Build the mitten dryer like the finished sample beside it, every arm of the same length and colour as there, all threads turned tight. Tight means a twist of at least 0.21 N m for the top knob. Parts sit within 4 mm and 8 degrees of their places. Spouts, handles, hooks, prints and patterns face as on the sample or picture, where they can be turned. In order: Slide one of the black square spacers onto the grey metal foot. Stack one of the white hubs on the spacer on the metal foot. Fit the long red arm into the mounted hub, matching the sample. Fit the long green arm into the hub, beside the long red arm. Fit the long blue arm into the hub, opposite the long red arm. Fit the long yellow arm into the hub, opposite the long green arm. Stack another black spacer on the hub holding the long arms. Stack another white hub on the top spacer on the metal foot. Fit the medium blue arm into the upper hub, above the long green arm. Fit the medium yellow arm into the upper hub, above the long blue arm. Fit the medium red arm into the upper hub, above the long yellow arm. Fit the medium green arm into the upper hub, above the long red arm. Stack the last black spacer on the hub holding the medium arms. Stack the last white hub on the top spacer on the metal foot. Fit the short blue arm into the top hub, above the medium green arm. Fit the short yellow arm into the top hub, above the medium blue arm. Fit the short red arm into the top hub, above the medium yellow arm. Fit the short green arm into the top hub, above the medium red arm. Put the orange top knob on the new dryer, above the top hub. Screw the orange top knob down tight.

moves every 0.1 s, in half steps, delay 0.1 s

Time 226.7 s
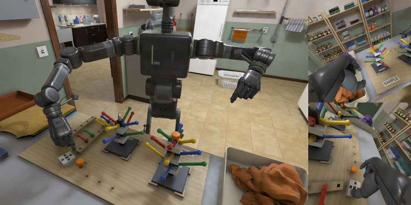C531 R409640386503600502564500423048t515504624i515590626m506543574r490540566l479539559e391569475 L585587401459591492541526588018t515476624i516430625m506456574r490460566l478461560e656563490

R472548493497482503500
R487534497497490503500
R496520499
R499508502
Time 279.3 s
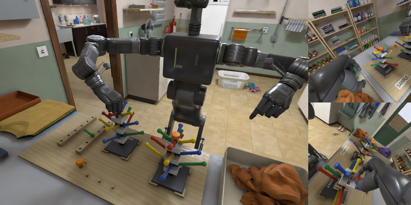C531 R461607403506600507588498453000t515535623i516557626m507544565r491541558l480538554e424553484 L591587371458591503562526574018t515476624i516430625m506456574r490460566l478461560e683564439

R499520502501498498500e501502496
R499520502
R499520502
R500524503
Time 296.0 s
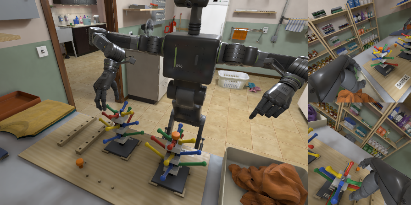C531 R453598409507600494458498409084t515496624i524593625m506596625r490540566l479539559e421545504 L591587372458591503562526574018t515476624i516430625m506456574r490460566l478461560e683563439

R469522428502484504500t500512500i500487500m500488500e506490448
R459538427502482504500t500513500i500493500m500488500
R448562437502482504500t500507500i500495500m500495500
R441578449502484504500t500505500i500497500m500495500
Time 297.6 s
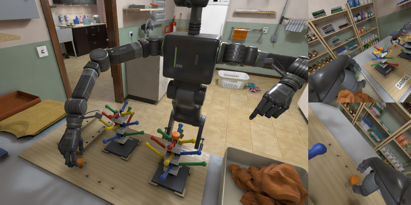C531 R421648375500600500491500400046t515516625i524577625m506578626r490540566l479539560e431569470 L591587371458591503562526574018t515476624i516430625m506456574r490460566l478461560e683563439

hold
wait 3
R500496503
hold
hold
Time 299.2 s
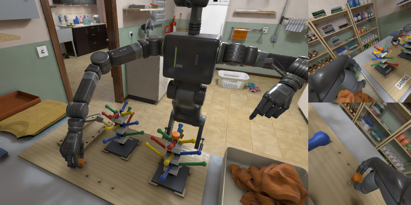C531 R421653376500600500491500400027t515525625i524568625m506568626r490540566l479539560e432572470 L591587371458591503562526574018t515476624i516430625m506456574r490460566l478461560e683563439

Rt500502499i500499500m500499499
Rt501517495i499494498m500493497r500500498l500500499
Rt503532487i498487495m499486493r500500497l500500497
Rt505540482i497481493m499481491
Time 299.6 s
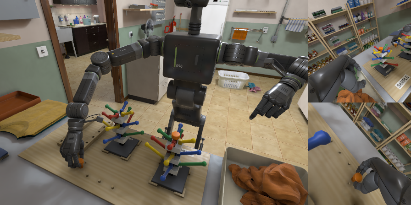C531 R421653376500600500492500400024t515527624i524566625m506566625r490540565l479539559e432573470 L591587371458591503562526574018t515476624i516430625m506456574r490460566l478461560e683563439

Rr500500497
Ri497480493m500480491r500500497l501501498
Rl501501498
R499496502t504537483r500500497l501501498e498492499
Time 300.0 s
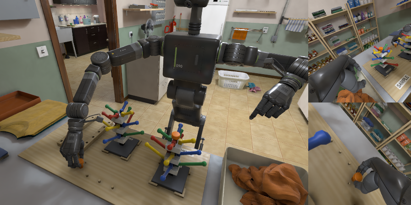C531 R421653376500600500492500400022t515529624i523566625m506566625r490540562l479540556e432573470 L591587371458591503562526574018t515476624i516430625m506456574r490460566l478461560e683563439

R499490502l500500498e497488500
R500478500r500501497l500500498e496482502
R502462501500496500500
R505448509500488500500r500501498l500501498
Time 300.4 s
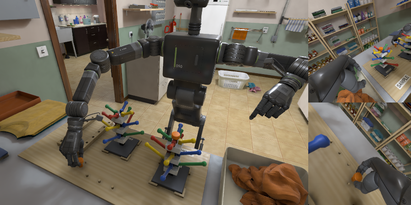C531 R421651376500600500492500400022t515529624i524566625m507566625r490540559l479540553e431570470 L591587371458591503562526574018t515476624i516430625m506456574r490460566l478461560e683564439

R510434519500474500500
R518420525500454500500
R526412534500436500500r500501499l500501499
R531406541500424500500
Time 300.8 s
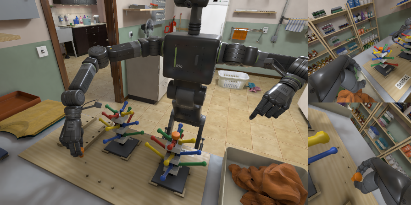C531 R424637380499600501516501401022t515529624i524566625m507566625r490541557l478541552e428566475 L591587371458591503562526574018t515476624i516430625m506456574r490460566l478461560e683563439

R533404545500420500500e490478518
R534402546501416498500r499501499e497474503
R536404545501414498500e503474490
R537408543501416498500e507470479
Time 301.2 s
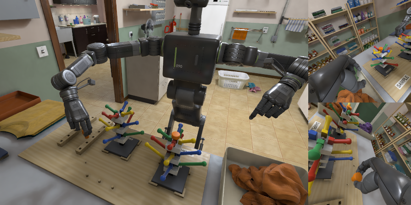C531 R430617389499600500567501425022t515529624i524566625m507566625r490542556l478542551e426562480 L591587371458591503562526574018t515476624i516430625m506456574r490460566l478461560e683564439

R537414543501416498500e510472469
R538424539501416498500e515470463
R543442533501416498500
R547460528503416500500
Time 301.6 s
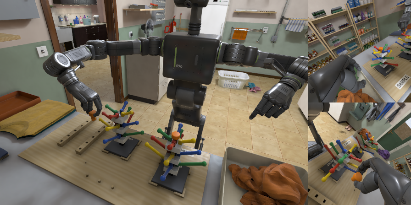C531 R438601397499600499597500475022t515529624i524566625m507566625r490542556l478542551e427556475 L591587371458591503562526574018t515476624i516430625m506456574r490460566l478461560e683563439

R551474524503416500500
R552484522503416500500
R555488522503414500500e528490453
R553488520502416501500e529472459
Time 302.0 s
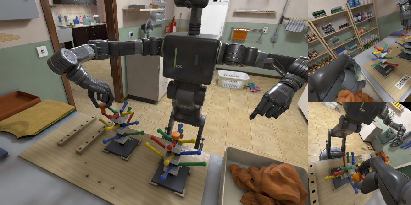C531 R448596402500600499594500534022t515529624i524566625m507566625r490542556l478542551e432554466 L591587371458591503562526574018t515476624i516430625m506456574r490460566l478461560e683564439

R553488520502418501500e529452462
R549492519500422500500e528446469
R543496517501432498500e526452478
R530506514501450498500e521468481
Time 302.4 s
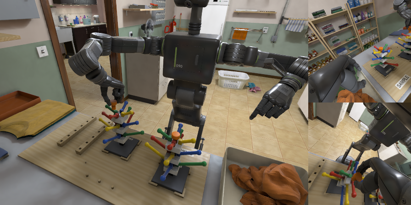C531 R459594405500600499560501580022t515529624i524566625m507566625r490542556l478542551e438546459 L591587371458591503562526574018t515476624i516430625m506456574r490460566l478461560e683563439

R518512510500468500500e514480486
R508516506500482500500e508490494
R502514504e505492497
R499510502e503496500
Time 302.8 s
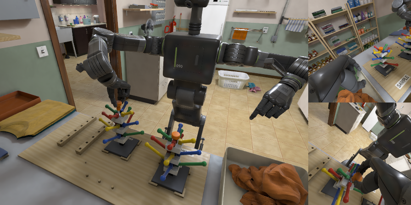C531 R463597407500600500541500591022t515529624i524566625m507566625r490542556l478542551e441541456 L591587371458591503562526574018t515476624i516430625m506456574r490460566l478461560e683563439

hold
hold
hold
hold
hold
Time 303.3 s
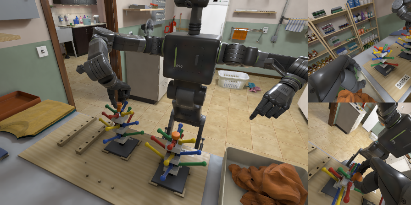C531 R463598407500600500542500591022t515529624i524566625m507566625r490542556l478542551e441540456 L591587371458591503562526574018t515476624i516430625m506456574r490460566l478461560e683564439

R497502503
R497506503
R499510504503500500500
R499510504
R497510503
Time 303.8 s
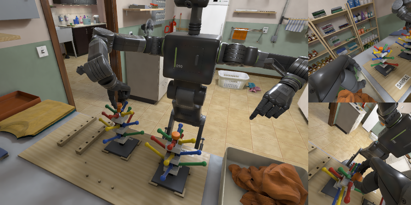C531 R463599407500600501542499591022t515529624i524566625m507566625r490542556l478542551e441541456 L591587371458591503562526574018t515476624i516430625m506456574r490460566l478461560e683564439

R497510503
R499512502
R499512502
R499510502
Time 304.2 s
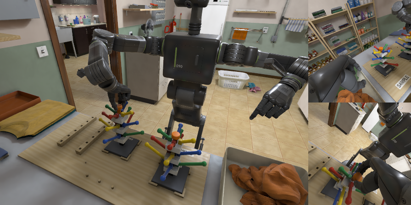C531 R463602407500600502542499591022t515529624i524566625m507566625r490542556l478542551e441543455 L591587371458591503562526574018t515476624i516430625m506456574r490460566l478461560e683564439

R499508502
hold
R499498502
hold
hold
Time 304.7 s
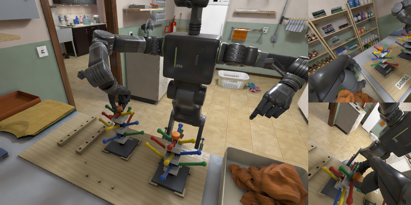C531 R463603407500600501542499591022t515529624i524566625m507566625r490542556l478542551e441543455 L591587371458591503562526574018t515476624i516430625m506456574r490460566l478461560e683564439

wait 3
R497498503500516500500
R497500503502536501500
R497500503500564500500
R497500503500588500500e462502552
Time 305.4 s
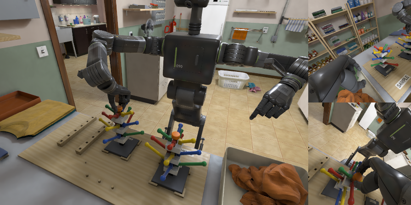C531 R463603407500600502552499585022t515529624i524566625m507566625r490542556l478542551e440544456 L591587371458591503562526574018t515476624i516430625m506456574r490460566l478461560e683564439

R497500503498606499500
R496500505500614500500e450494586
R496500505500614500500
R496500505500616500500e457490605
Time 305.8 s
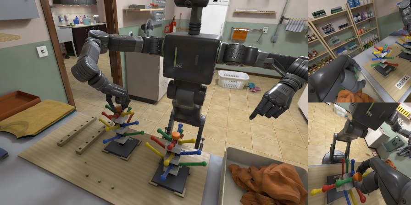C531 R462603407500600502595499533022t515529624i524566625m507566625r490542556l478542551e431544469 L591587371458591503562526574018t515476624i516430625m506456574r490460566l478461560e683563439

R496500505498614499500
R497500503498614499500e477478597
R499500504498602499500
R499500504499590502500
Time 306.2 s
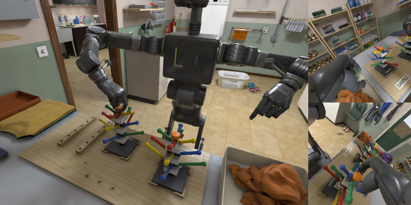C531 R462603408501600501588499453022t515529624i524566625m507566625r490542556l478542551e424542490 L591587371458591503562526574018t515476624i516430625m506456574r490460566l478461560e683564439

R497500503499580502500e505456541
R499500502500572500500t506537483m498480491r500501500
R499500504500566500500
R499500504502560501500e509470505
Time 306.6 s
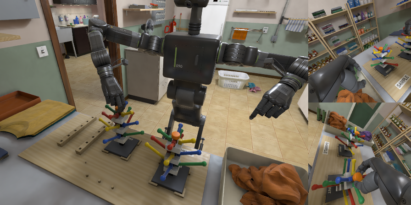C531 R462603408501600499547499412022t515529624i524566625m507566625r490542556l478542551e424533499 L591587371458591503562526574018t515476624i516430625m506456574r490460566l478461560e683564439

R500500503502562501500e500500500
R500500503500566500500e494522495
R500500503500572500500e491532485
R500500503500580500500e494536466
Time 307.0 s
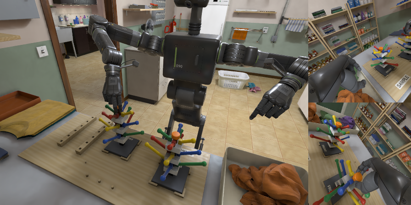C531 R462603408501600499505499400022t515529624i523566625m506566625r490543556l478542551e425531499 L591587371458591503562526574018t515476624i516430625m506456574r490460566l478461560e683564439

R500500503500594500500
R500500503500608500500
R500500500502616501500
R500500500502618501500e548480382
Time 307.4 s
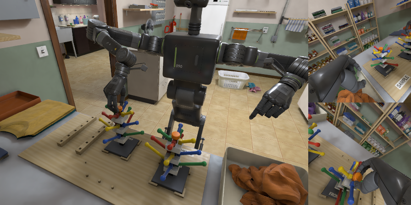C531 R463603408501600498445499417022t516529624i523566625m506566625r490543556l478542551e426534488 L591587371458591503562526574018t515476624i516430625m506456574r490460566l478461560e683564439

R500500500502616501500e559476388
R500500500502616501500e560482399
R499500502502612501500
R499500502503600500500e549496434
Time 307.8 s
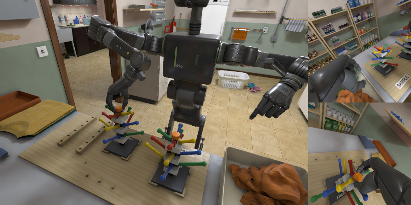C531 R463603408499600498401499484022t515529624i523566625m506565625r490543556l478542551e437530467 L591587371458591503562526574018t515476624i516430625m506456574r490460566l478461560e683563439

R499500502503576500500e543486455
R499500502500548500500
R499500502500524500500
hold
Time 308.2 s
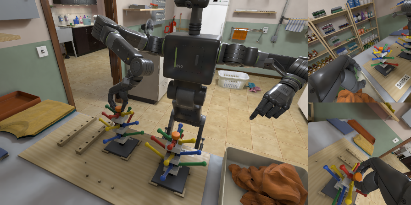C531 R463603408498600499407498538022t515529624i523566625m506565625r490543556l478542551e444529457 L591587371458591503562526574018t515476624i516430625m506456574r490460566l478461560e683564439

hold
hold
R497500503501496498500t503525491i499486496m499487495
R496498502501496496500t501506499i500497499m500497499
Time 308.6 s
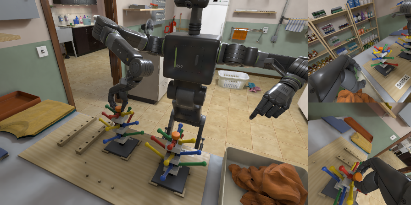C531 R463603408498600500409498541022t516529624i523566625m506565625r490543556l478542551e445529457 L591587371458591503562526574018t515476624i516430625m506456574r490460566l478461560e683564439

Rt500499500i500501500m500501500
R497498500500502497500t499499500i499502500m501502500
R497500500500500500500t500499499i499502500m500502500
R497500500500496500500t500499500i500502500m500502500
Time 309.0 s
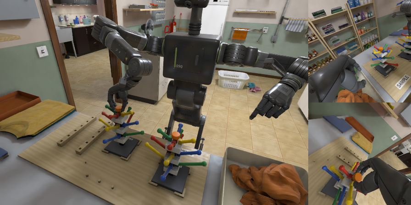C531 R463603408500600500408500540026t516526625i524568625m506567625r490543556l478542551e444530457 L591587371458591503562526574018t515476624i516430625m506456574r490460566l478461560e683564439

R499500502500482500500t500495500i500505500m500505500r500499502l500499501
R499498502500464500500i500503500r500500504l501498505
R497498503500434500500t500497500i500501500m500502500r500499504l500499503e480484533
R497498503500406500500r500497504l501498505
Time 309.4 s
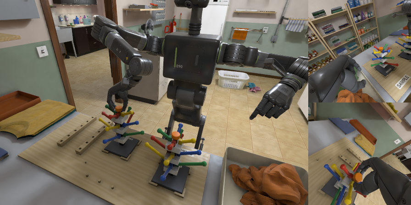C531 R463603407500600500404500528034t515522624i524572625m506571625r490542558l478541553e443529459 L591587371458591503562526574018t515476624i516430625m506456574r490460566l478461560e683564439

R497498503500388500500t500501500r500498504l500499504
R499500504500382500500e446504590
R499498504498380499500r500500502
R499498502498382499500r500500502l501500501e451518610
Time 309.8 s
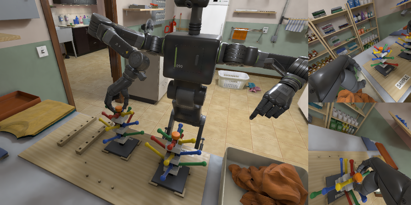C531 R462603408500600501410500456034t515522624i524571625m506571625r490540563l478539558e434528473 L591587371458591503562526574018t515476624i516430625m506456574r490460566l478461560e683564439

R497498500500388500500r500500502l501500501
R499498502500394500500r500500502
R497500500498406499500e478526570
R496500499498418499500
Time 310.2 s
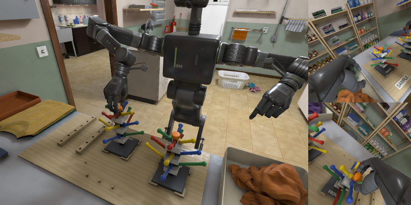C531 R463603408499600501469501405034t516522624i524571625m506571625r490540565l479539559e426533493 L591587372458591503562526574018t515476624i516430625m506456574r490460566l478461560e683564439

R496498499501428498500
R498498499501430498500e492526516
R498498499498430499500e488550508
R498500499498428499500e487560500
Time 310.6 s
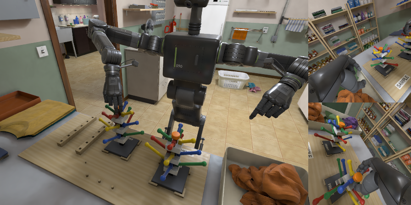C531 R463603408500600501523501403034t516522624i524571625m506571625r490540566l479539559e423536500 L591587371458591503562526574018t515476624i516430625m506456574r490460566l478461560e683564439

R497500500500428500500e490564487
R497500500500416500500e494572469
R497500500500404500500e501564449
R498500499500392500500
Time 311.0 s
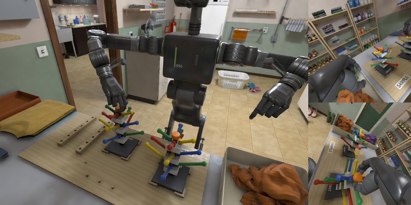C531 R462603408499600501568501427034t516522624i524571625m506571625r490540566l479539559e422549497 L591587372458591503562526574018t515476624i516430625m506456574r490460566l478461560e683563439

R501498498500384500500
R501498498500380500500
R501500498500378500500e541496394
R500498500500380500500e547482396
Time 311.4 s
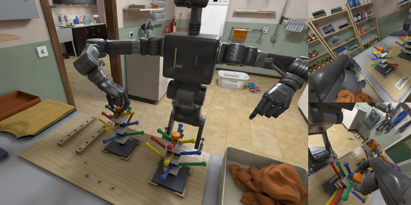C531 R462603408500600500600500498034t516522624i524571625m506571625r490540566l479539559e426556480 L591587371458591503562526574018t515476624i516430625m506456574r490460566l478461560e683564439

R500498500499378502500
R499500502500382503500e552476421
R499496502500384503500e552444434
R497496500500402503500e548424451
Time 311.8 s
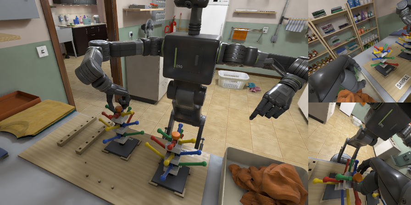C531 R463604408501600500568499573034t516522624i524571625m506571625r490540566l479539559e435553461 L591587371458591503562526574018t515476624i516430625m506456574r490460566l478461560e683564439

R496498502500430503500e535440470
R496498502499460502500
R496500502499482502500
R497500503
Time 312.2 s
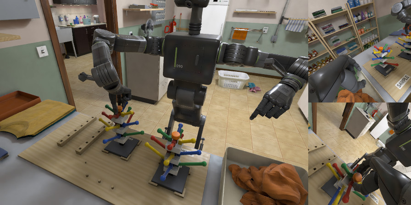C531 R463603407500600500521500598034t516522624i524571625m506571625r490540566l479539559e442542454 L591587371458591503562526574018t515476624i516430625m506456574r490460566l478461560e683564439

hold
R499498502
Rt499503500i500498500m500497500
R499498502500504500500t499505500i500495500m500495500
